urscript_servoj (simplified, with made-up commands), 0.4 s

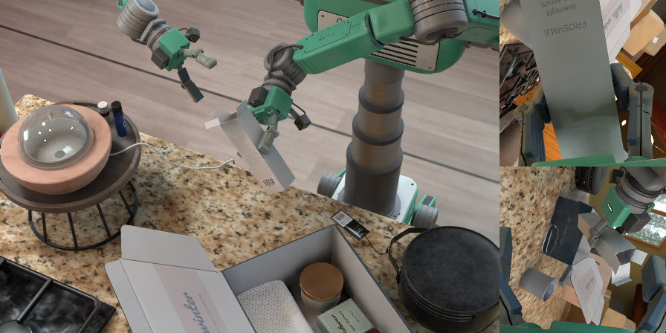R joints 132 77 55 117 -25 -43 29, 456 -268 258, 24 89 -38, 10 37 92, 116. L joints 129 -15 57 92 -125 -79 82, 585 -93 250, 97 11 -22, 6 75 65, 52. Torso joints 333. Camera 1538 407 1386, -59 -32 -74, -44 90 -3
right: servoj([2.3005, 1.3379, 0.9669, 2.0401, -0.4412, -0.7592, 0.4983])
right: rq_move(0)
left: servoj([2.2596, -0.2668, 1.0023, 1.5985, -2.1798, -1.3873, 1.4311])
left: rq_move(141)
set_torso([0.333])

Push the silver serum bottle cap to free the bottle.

right: servoj([2.1694, 1.3343, 1.0197, 2.0497, -0.2521, -0.6369, 0.2887])
left: servoj([2.3173, -0.2655, 0.9871, 1.6714, -2.2120, -1.4515, 1.1864])
left: rq_move(147)
set_torso([0.334])
